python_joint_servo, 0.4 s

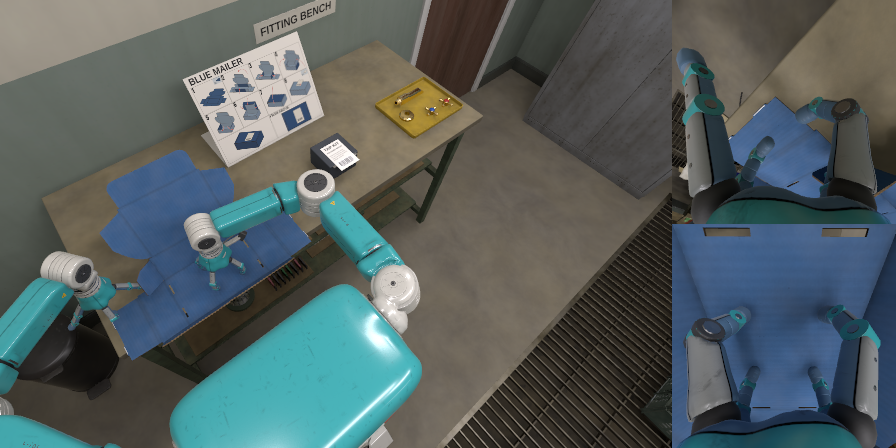R joints 88 27 -74 90 88 -88 -55, 444 -21 855, 0 1 -100, -71 71 1, 92, tips 0 -53 123, 54 0 123, 0 53 123, -52 0 124. L joints 89 58 -82 91 -85 85 52, 513 259 883, 0 7 -100, 100 1 0, 36, tips 0 25 112, 92 0 112, 0 -24 111, -93 0 111. Torso joints 357. Base. Camera -71 19 1820, 39 -35 -85, -63 -78 3
right.servo_j([1.537, 0.467, -1.283, 1.563, 1.532, -1.542, -0.962])
right.gripper.move(0.092)
right.move_thumb(0.000, -0.053, 0.123)
right.move_index(0.054, 0.000, 0.123)
right.move_middle(0.000, 0.053, 0.123)
right.move_ring(-0.052, 0.000, 0.124)
left.servo_j([1.559, 1.007, -1.425, 1.592, -1.476, 1.492, 0.906])
left.gripper.move(0.036)
left.move_thumb(0.000, 0.025, 0.112)
left.move_index(0.092, 0.000, 0.112)
left.move_middle(0.000, -0.024, 0.111)
left.move_ring(-0.093, 0.000, 0.111)
torso.move(0.357)
base.move(0.000, 0.000, 0.000)

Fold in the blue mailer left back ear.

right.servo_j([1.520, 0.464, -1.298, 1.564, 1.510, -1.522, -0.961])
right.move_index(0.045, 0.000, 0.124)
right.move_middle(0.000, 0.052, 0.123)
right.move_ring(-0.055, 0.000, 0.124)
left.servo_j([1.604, 0.923, -1.409, 1.591, -1.454, 1.526, 0.995])
left.move_thumb(0.000, 0.026, 0.112)
left.move_index(0.095, 0.000, 0.109)
left.move_middle(0.000, -0.025, 0.111)
left.move_ring(-0.097, 0.000, 0.108)
